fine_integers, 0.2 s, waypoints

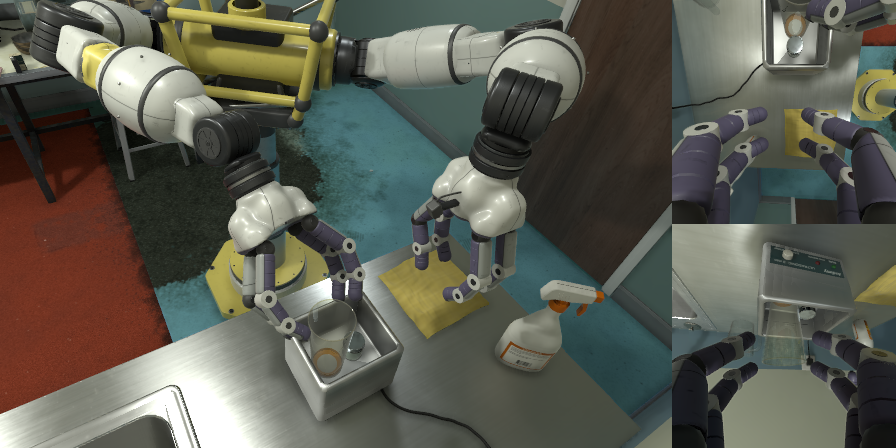R 886 335 218, 48 57 -66, -77 64 0, 94, tips 30 -60 234, 29 60 234, -29 60 234, -29 -61 234. L 781 563 246, 9 -5 -99, -80 -60 -4, 55, tips 29 41 235, 29 -40 234, -29 -40 235, -29 40 235. Camera 1336 372 895, -70 -4 -71, -12 99 7
88607,33546,21760,-9908,21141,4419,9381,2967,-5956,23432,2948,5985,23449,-2948,6024,23434,-2948,-6062,23441,78072,56289,24647,27993,-14029,1696,5537,2948,4059,23493,2948,-4039,23450,-2948,-4016,23504,-2948,4023,23472

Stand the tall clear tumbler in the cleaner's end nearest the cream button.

86324,30748,25981,-9984,21211,4455,9421,2973,-5978,23433,2948,6011,23418,-2948,6015,23426,-2948,-6020,23436,78066,56254,24666,28006,-14031,1686,5552,2948,4071,23490,2948,-4053,23442,-2948,-4031,23497,-2948,4037,23464
